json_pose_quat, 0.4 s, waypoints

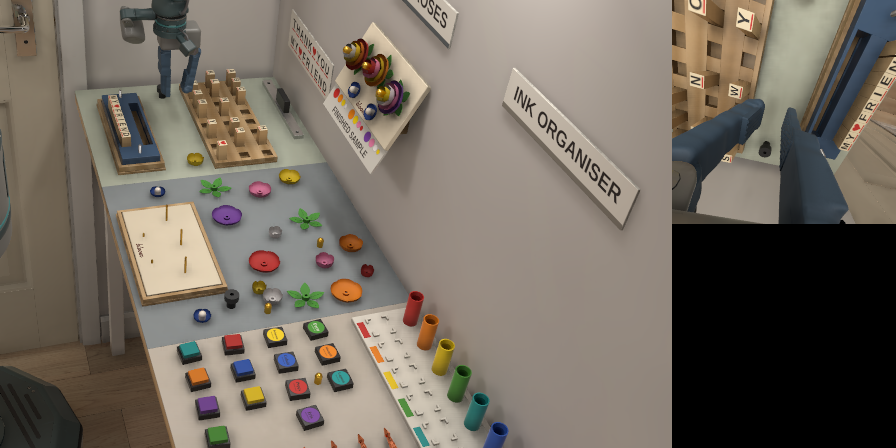R 566 74 933, -1 -1 -100, -96 28 1, 26. Base. Camera -222 -1349 1886, 54 57 -62, 79 -60 13
{"arm": {"position": [0.566, 0.074, 0.933], "rotation": [0.005, 0.601, -0.799, 0.000], "gripper": 0.026}, "base": [0.000, 0.000, 0.000]}

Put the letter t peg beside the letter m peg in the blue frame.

{"arm": {"position": [0.639, 0.116, 0.925], "rotation": [0.000, 0.599, -0.801, 0.003]}}
